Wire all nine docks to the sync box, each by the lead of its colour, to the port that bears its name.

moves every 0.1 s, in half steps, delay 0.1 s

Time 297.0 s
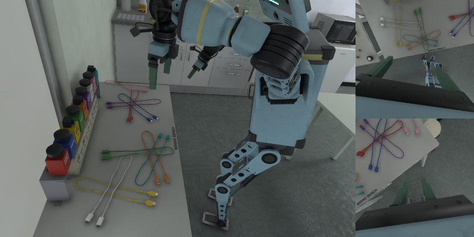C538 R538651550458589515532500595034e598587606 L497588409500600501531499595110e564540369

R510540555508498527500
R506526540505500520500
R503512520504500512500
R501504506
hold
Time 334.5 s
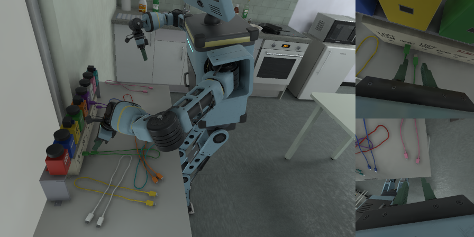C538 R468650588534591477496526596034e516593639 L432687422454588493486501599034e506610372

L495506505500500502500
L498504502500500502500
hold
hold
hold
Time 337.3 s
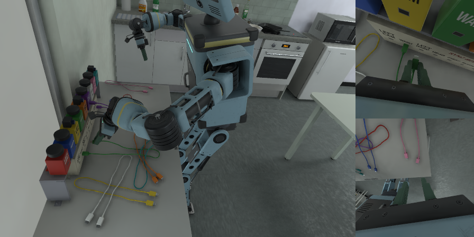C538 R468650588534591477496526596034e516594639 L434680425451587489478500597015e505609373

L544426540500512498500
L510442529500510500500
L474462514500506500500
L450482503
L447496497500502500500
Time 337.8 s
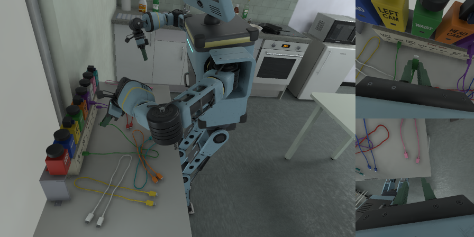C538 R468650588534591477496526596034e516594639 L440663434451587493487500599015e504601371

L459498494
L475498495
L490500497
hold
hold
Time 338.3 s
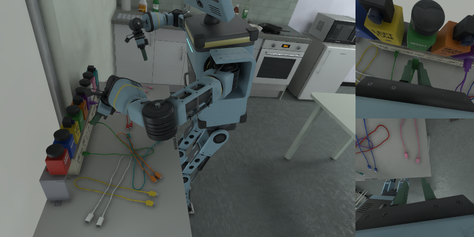C538 R468650588534591477496526596034e516594639 L430662433451587494488501599015e501601374

hold
L500500500
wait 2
L488500498
L475500495500500502500
L473498496
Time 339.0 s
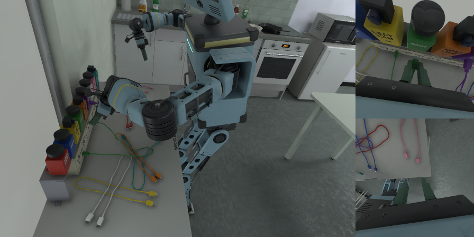C538 R468650588534591477496526596034e516594639 L429662433451587494488501599015e501601374

L475500495500500502500
L477500495
L479500497498500502500
L475500497499500504500
L471502496499500506500
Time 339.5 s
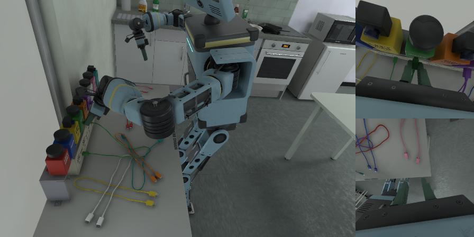C538 R468650588534591477496526596034e516594639 L423662432450587494488500599015e499601376

L475502497
L475502497
L473502496
hold
hold
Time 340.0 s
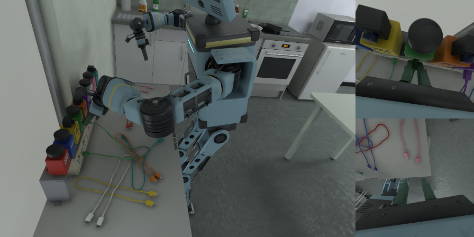C538 R469650588534591477495526596034e516594639 L422662432450587494489501599015e498601377

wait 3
L471502498
L473502498
L484500498501500506500
L496500501e503494495
L498500500501500504500
hold
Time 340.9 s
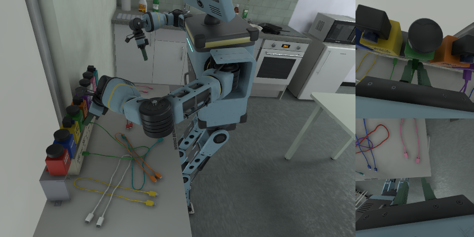C538 R468650588534591477496526596034e516594639 L422662432450586494489501599015e498601377

hold
hold
L496500501500500502519
hold
hold
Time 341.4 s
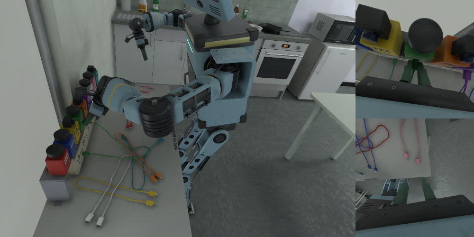C538 R468650588534591477496526596034e516594639 L422662432449586494489500599020e498600376

hold
L504498501
L510484503
L523470503500500498500
L549470505500500488500
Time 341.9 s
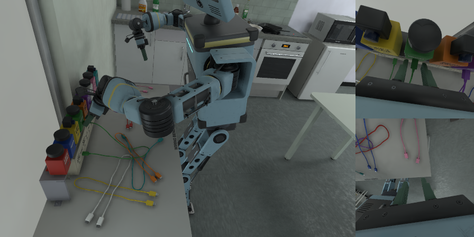C538 R468650588534591477496526596034e516594639 L422662432449586494488500599034e499600376

L574478510503500477500
L587486512504500471500
L589490512504500469500
L572494510503500475500
L549496507501500482500
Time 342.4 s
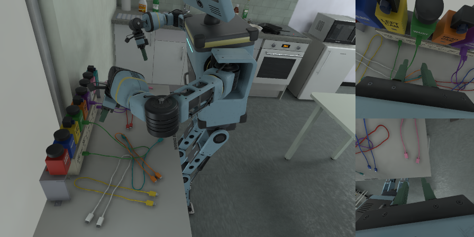C538 R468650588534591477496526596034e516594639 L439655434464593495489500599034e502596372

L525498503
L508498501501500496500
L502500500
hold
hold
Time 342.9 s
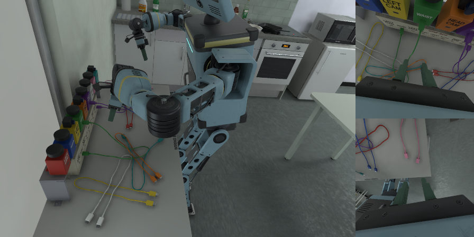C538 R468650588534591477496526596034e516594639 L449654435475597497489500599034e503595371

B499505500
B497513501
B496521501
B495526502
B495528502
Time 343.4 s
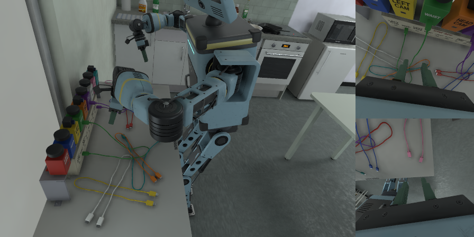C538 R470650582534591477495527596034e517594634 L451654429475597496488501599034e505595366

B495525502
B496519501
B498511501
hold
hold
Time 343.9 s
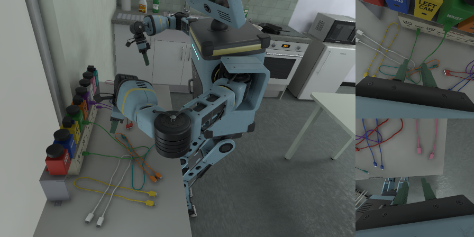C538 R473650570534591477495526596034e520594622 L455654417475597497488500599034e510595354

hold
L500500500
hold
hold
hold
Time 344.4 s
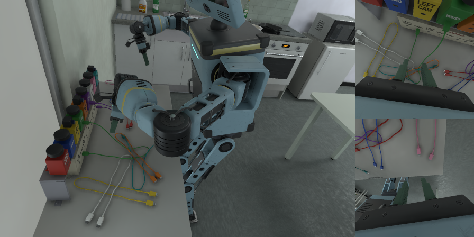C538 R472650571534591477495526596034e520594622 L454654418475597497488500599034e510595355

hold
L500512514499512504500
L498526529499528510500
L496538541500540516500
L497544549501546520500
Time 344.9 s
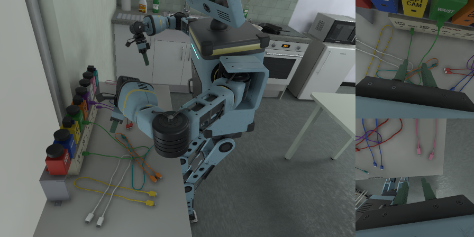C538 R472650571535591477495526596034e520594622 L454658422470595500502500600034e509597355

L497540553503550520500
L498528555505550520500
L500516555507550519500
L500508555508552517500
L500504555510550517500
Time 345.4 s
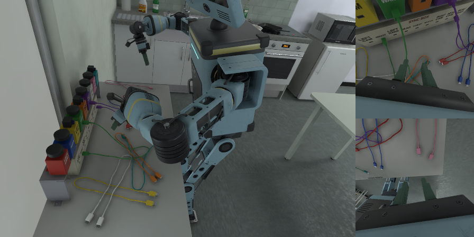C538 R472650571534591477495526596034e520594622 L454666437458588522548501588034e509603356

L502506556512550516500
L504518556514550514500
L503532552514548512500e490510512
L502558544512540510500e484516518
L501576534511530508500e475512526
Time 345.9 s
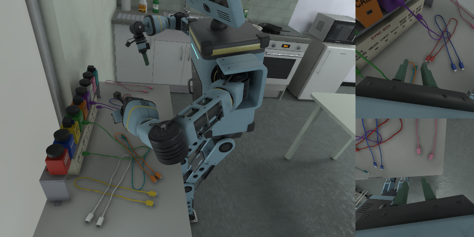C538 R472650571534591477495526596034e520594622 L454672452464578551582500557034e509606357

L503572524509522505500e472502528
L500554514505514503500e473496526
L499534508502508502500e478494519
L503524504502506500500e486494514
L500510502e491492509
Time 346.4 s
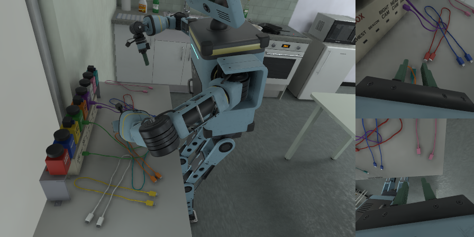C538 R472650571535591477495526596034e520594622 L455688457471574561590500543034e502607364

Le493490507
L502504502
Le494492503
hold
hold
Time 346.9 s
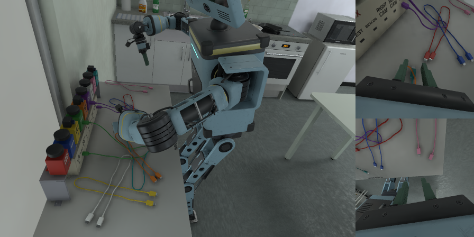C538 R472650571535591477495526596034e520594622 L455689457471574561591500542034e500605366

hold
L495514511498496498492e493514511
L491530523497492496500e487530524
L491536523498492498500e489534524
L494532513e498530516
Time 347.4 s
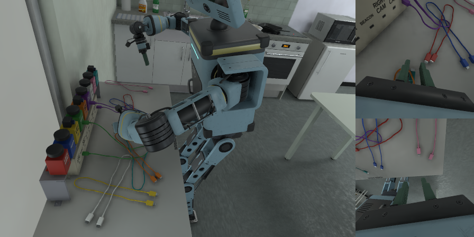C538 R472650571535591477495526596034e520594622 L454692460471575560589499545026e498608369

L500526502500498498500e503524506
L505520491e506516497
L510514482e510508488
L509502479e514498484
L513500476e516494482
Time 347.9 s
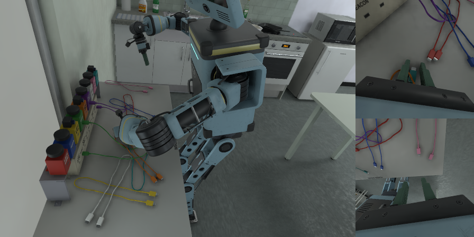C538 R472650571534591477495526596034e520594622 L455698459470575559588499547026e499613370

L515502478e516496482
L511504480e512498484
L508508485e508500489
L505506489e505500493
Le504500497
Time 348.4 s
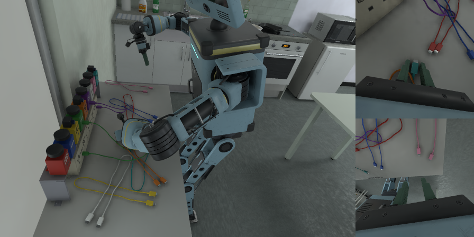C538 R472650571535591477495526596034e520594622 L457699454470575559588499547026e502612365

hold
hold
hold
L502504498498500500474
hold
hold
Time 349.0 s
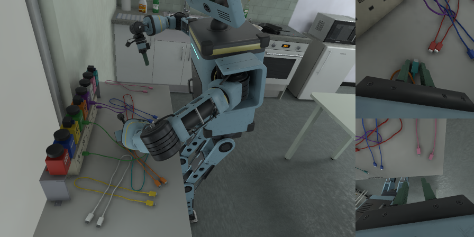C538 R472650571535591477495526596034e520594622 L458699454469575559589499547025e503613365

hold
hold
hold
L490484514
L480466529498496498500
L472454546500484500500
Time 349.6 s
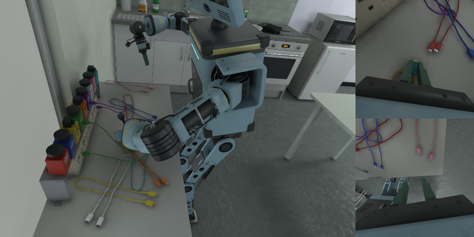C538 R472650571535591477495526596034e520594622 L457698454470575559588499547015e503612365

L469458551502470500500e499538518
L468472543502458502500
L466488533503448504500
L468496529503442504500
L469496527503444504500
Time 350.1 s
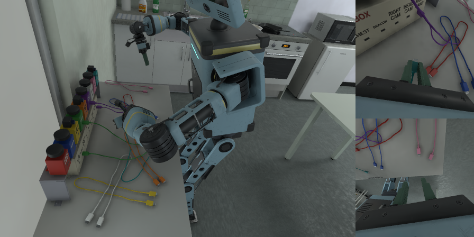C538 R472650571535591477495526596034e520594622 L449689466453574547570499572015e502623372

L477498523503452504500e484532555
L483500523502460502500e443462557
L482498517500464502500e430432560
L478498515500458502500e449462568
L479502521500450502500e471506581
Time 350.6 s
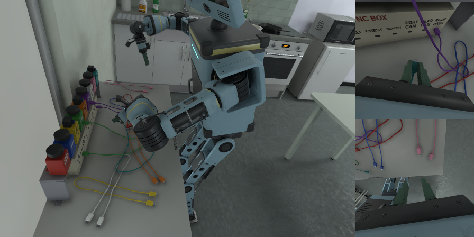C538 R472650571534591477495526596034e520593622 L442688472434572523532499595015e493624387

L469502523500446502500e476512590
L458506518500450502500e477494594
L451512509500466502500e478478574
L447516499e480468545
L457514494e487474522
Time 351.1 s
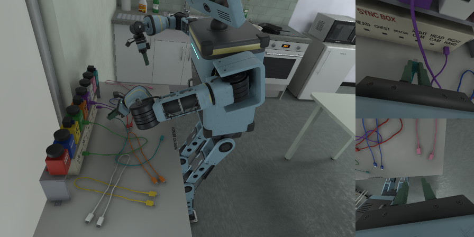C538 R472650571534591477495526596034e520593622 L432689477429570493490499599015e486622410

L471504496
L486500498
hold
hold
hold
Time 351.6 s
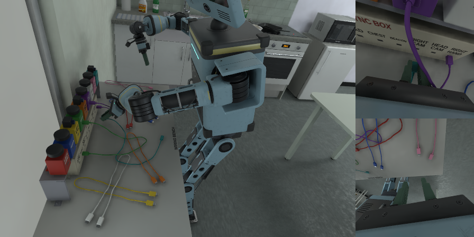C538 R472650571535591477495526596034e520593622 L426691477429570493489499599015e485619413

hold
L488498498
L477498497500498498500
L473496496
L475496495
L475498495
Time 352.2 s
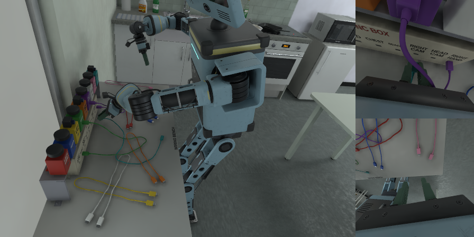C538 R472650571534591477495526596034e520593622 L422691476430571492488499599015e485618414

L477500495
L479500497
L481498497
L475500497499500504500
L467500497
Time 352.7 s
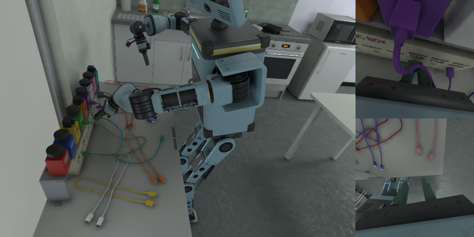C538 R473650571534591477495526596034e520593622 L417691475430571492488500599015e484618416

L469500496
L471500496
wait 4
L469500496
hold
hold
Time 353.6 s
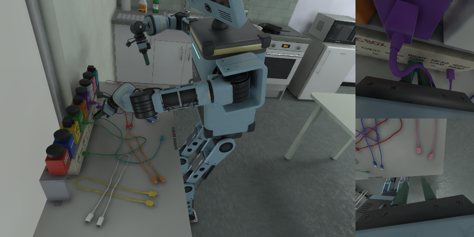C538 R473650571534591477495526596034e520593622 L416691475430571491488501599015e484618417

L471500496
L482500499
L492498499502500502500
L496498501
hold
hold
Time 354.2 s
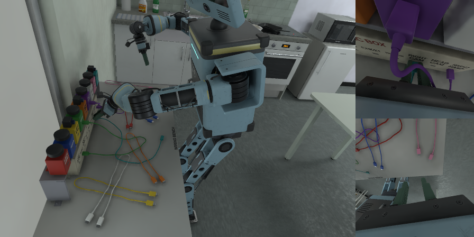C538 R472650571534591477495526596034e520593622 L416691475430570492488500599015e484618416

L496500501500500500500
L498500502500500500510
L498500502500500500509
hold
hold
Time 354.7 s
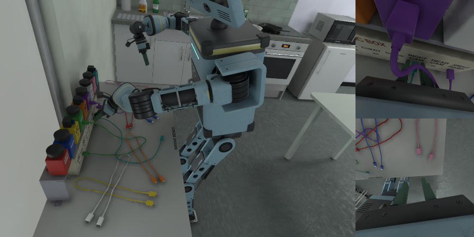C538 R472650571534591477495526596034e520593622 L416690475429570492488500599024e484618416

L500500500
L508500501
L514500502
L512500500
hold
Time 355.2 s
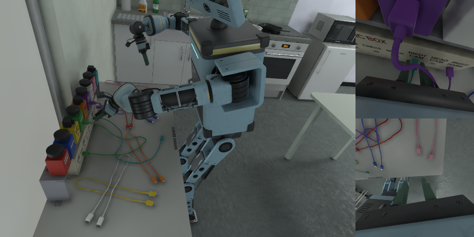C538 R472650571535591477495526596034e520593622 L418690476429570492488500599024e484618416

hold
L500500500500500500476
hold
hold
hold
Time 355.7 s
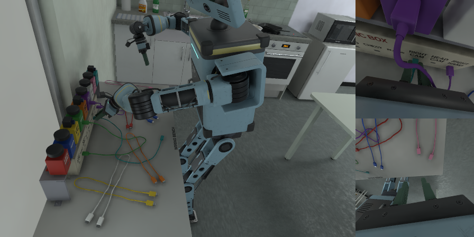C538 R472650571535591477495526596034e520593622 L418690475429570492488500599015e484618416

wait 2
L488500500500500502500
L480502499501500504500
L475502497
L473502498
hold
L471502498
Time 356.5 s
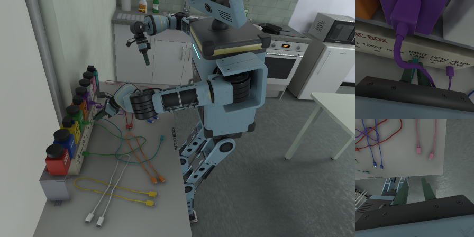C538 R473650571534591477495526596034e520593622 L418690475429570491488500599015e485618416

hold
L473502498
L484502500501500504500
L494502501500500502500
L498502502
hold
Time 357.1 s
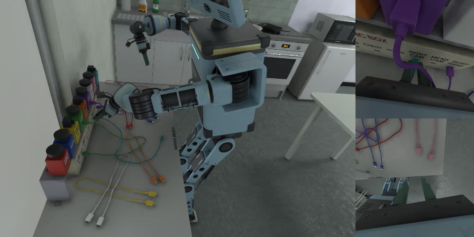C538 R472650571534591477495526596034e520593622 L418690475429570491488500599015e484618416

hold
L496500503500500500519
hold
hold
L500500500
